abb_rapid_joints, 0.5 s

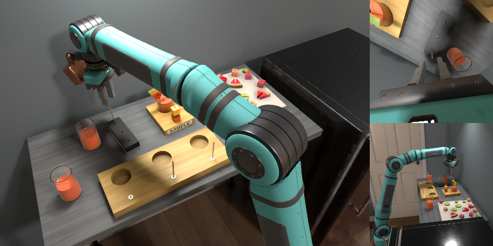R joints -30 14 76 0 90 -26, 703 377 1022, 0 0 -100, -83 56 0, 30. Base. Camera -83 330 1625, 69 -18 -70, -29 -96 -5
MoveAbsJ [-30.4,14.5,75.5,0.0,89.8,-25.7], vmax, fine, tool0;
g_MoveTo 29.9;
Set_base [0.0,0.0,0.0];

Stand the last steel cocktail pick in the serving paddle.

MoveAbsJ [-30.4,14.3,80.8,0.0,84.8,-26.1], vmax, fine, tool0;
Set_base [-0.1,0.0,0.0];
